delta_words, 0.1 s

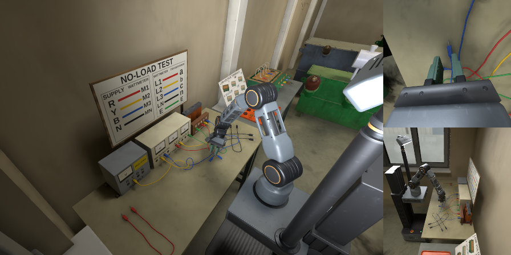R 149 803 784, -20 93 -31, -82 1 57, 22. Base. Camera 872, 1 62 78, 100 -2 0

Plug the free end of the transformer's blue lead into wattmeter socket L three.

R left 3 down 17 cw 1
